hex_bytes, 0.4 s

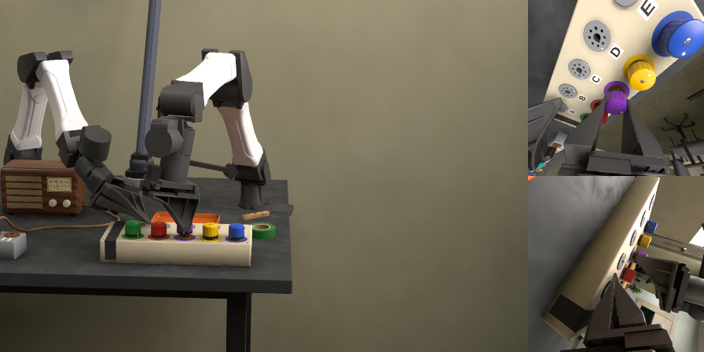R -231 559 1763, 63 41 -66, 57 -82 3, 0. L -146 539 1685, -17 98 -7, 42 1 -91, 30. Camera 618, 1 25 97, 100 -2 0

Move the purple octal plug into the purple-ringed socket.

800800800800800800FFF80880082B801801809A9A
